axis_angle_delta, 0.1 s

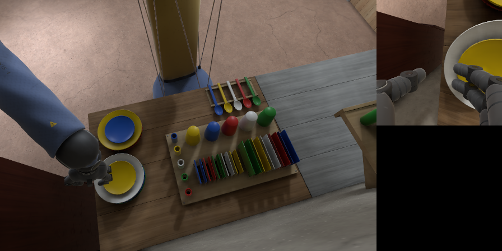R 752 -611 125, -2 -34 -94, 6 94 -34, 46, tips 0 -35 177, 15 34 178, -15 34 178. Base. Camera 983 -315 927, -37 14 -92, 33 94 1

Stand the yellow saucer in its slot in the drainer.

position: -0.1 -0.8 -1.6; rotation: 0.02 -0.97 0.25 0.2; gripper: 4.1; thumb: 0.0 0.3 0.0; index: 0.0 -0.2 -0.1; middle: 0.0 -0.2 0.0
base: 0.0 0.0 0.0
